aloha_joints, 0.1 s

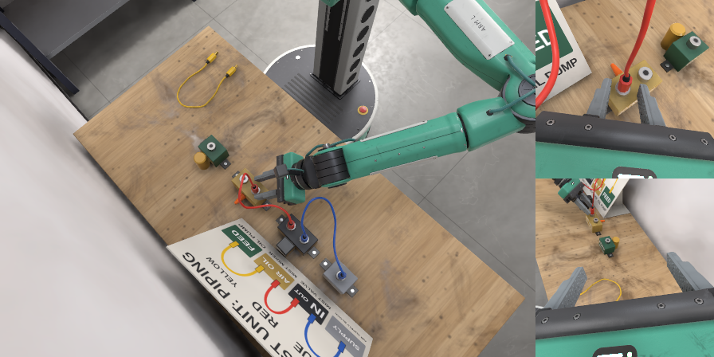R joints 54 39 -25 138 -110 82 -3, 479 -98 1181, 53 70 -48, 84 -37 39, 110. L joints 100 76 -120 111 -77 20 158, 602 338 934, 57 -54 -63, -68 -73 1, 36. Torso joints 621. Base. Camera 734 588 1797, -18 -28 -94, -72 69 -7
[1.748, 1.324, -2.089, 1.935, -1.338, 0.356, 2.757, 0.33, 0.946, 0.673, -0.430, 2.417, -1.917, 1.434, -0.045, 1.00, 0.621, 0.000, 0.000, 0.000]

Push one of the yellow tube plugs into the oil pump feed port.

[1.760, 1.369, -2.103, 1.985, -1.423, 0.372, 2.769, 0.33, 0.945, 0.674, -0.429, 2.417, -1.916, 1.433, -0.045, 1.00, 0.621, 0.000, 0.000, 0.000]
